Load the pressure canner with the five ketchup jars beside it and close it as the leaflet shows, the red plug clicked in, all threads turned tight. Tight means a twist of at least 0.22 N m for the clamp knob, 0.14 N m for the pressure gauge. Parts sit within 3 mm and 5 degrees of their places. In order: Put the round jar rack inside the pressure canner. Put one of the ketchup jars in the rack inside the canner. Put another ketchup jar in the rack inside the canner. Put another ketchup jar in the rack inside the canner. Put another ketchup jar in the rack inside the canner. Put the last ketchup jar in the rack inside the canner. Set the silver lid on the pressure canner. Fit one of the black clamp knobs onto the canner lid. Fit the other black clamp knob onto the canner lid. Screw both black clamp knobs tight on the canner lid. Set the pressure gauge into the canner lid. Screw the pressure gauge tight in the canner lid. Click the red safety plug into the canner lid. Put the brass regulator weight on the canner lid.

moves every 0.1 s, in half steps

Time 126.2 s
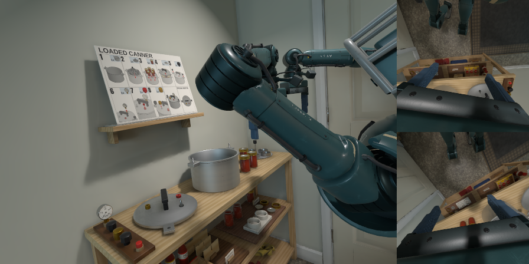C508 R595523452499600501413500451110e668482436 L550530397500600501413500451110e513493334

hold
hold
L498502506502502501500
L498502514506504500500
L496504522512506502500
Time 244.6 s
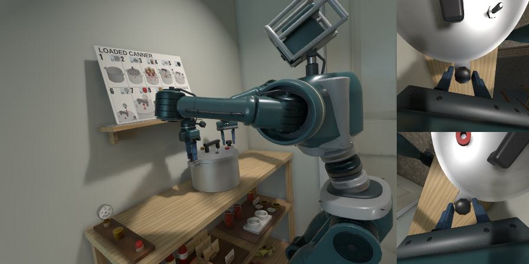C508 R536559523500600500401500490042e608492541 L487559470500600501556501417042e481500395

R500500500498398499500e501510502 L500500500502396501500
R500502500499398502500 L500500500502396501500e502490499
R498500499499408502500 L500500500500406500500
R500500500500446500500 L500498500500442500500
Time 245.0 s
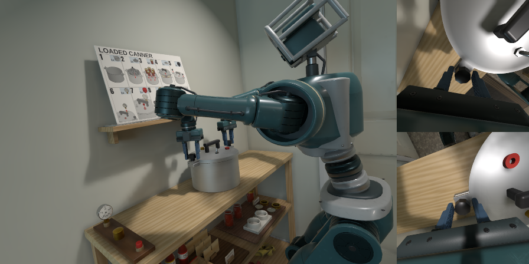C508 R536559523500600500430500428042e608494542 L487559470500600501597500474042e481499395

R500500500500482500500
hold
R500500500500500500460 L500500500500502500460
R499500502500502500460 L500500500500500500460
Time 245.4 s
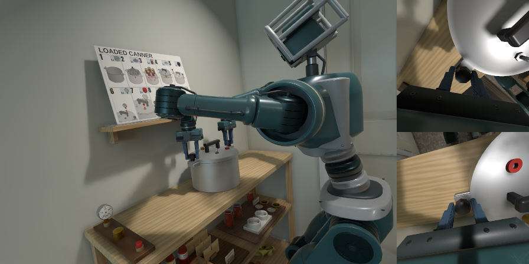C508 R536559523500600500433500426034e608495542 L487559470500600501597500477034e481499395

R500500500500502500463 L500500500500500500463
hold
R500500500500510500500 L500500500500510500500
R500500500500546500500 L500502500500548500500
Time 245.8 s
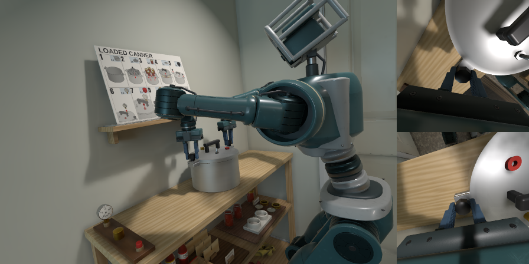C508 R536559523500600500427500432033e608495542 L487559470500600501595500470033e481499395

R500500500500584500500e497486495 L500502500500586500500
R500500500501600498500 L500502500500602500500
R500500500501602498500 L500502500500606500500
R500500500502602499500 L500502500500606500500e499502502
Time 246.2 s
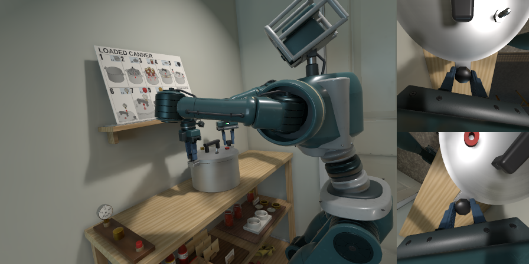C508 R536559523500600500400500499033e608492541 L487559470500600501548501412033e480501395

R500500500502602499500 L500500500500606500500
R500500500502602499500 L500500500500606500500
R500500500501602498500e497480491 L501502498500604500500
R500500500501602498500 L501502498500604500500
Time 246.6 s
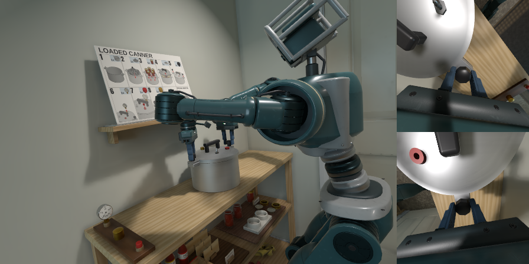C508 R536559523500600500428500569033e607489539 L487559470500600501471501404033e480502395

R500500500502602499500 L501502498498606499500
R502500501502602499500 L501502498498606499500e500500500
R500500500501602498500 L501502498498604499500
R500500500502602499500e495478488 L501502498498604499500
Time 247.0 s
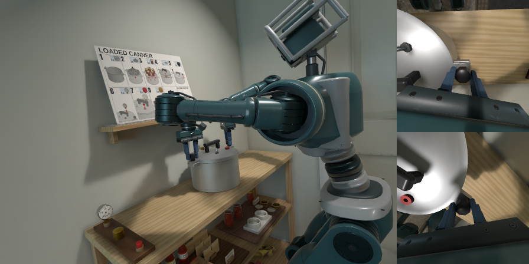C508 R536559523500600500497500600033e607485538 L487559470500600501411500454033e480503395

R500500500502594499500 L501502498498596499500
R500500500502556501500 L501502498498558499500
R500500500502518501500
hold
